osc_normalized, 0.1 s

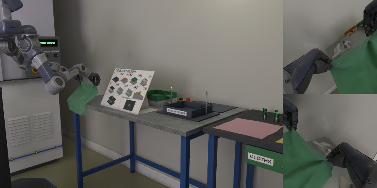R 588 -146 998, 38 19 -91, 88 23 42, 0, tips 14 51 123, 22 55 127, 2 52 128, -13 47 122, -28 49 109. L 589 62 993, 39 -18 -90, -89 19 -42, 0, tips 15 -53 122, 24 -57 127, 4 -47 125, -12 -47 122, -27 -49 109. Base. Camera -556 -1864 1270, 68 71 -17, 72 -70 -1

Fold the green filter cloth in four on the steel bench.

[0.051, -0.001, -0.016, 0.000, 0.000, 0.000, 1.00, 0.000, 0.000, 0.000, 0.000, 0.000, 0.000, 0.000, 0.000, 0.000, 0.000, 0.000, 0.000, 0.000, 0.000, 0.000, 0.050, -0.003, -0.017, 0.000, 0.000, 0.000, 1.00, 0.000, 0.000, 0.000, 0.000, 0.000, 0.000, 0.000, 0.000, 0.000, 0.000, 0.000, 0.000, 0.000, 0.000, 0.000, 0.000, 0.000, 0.000]
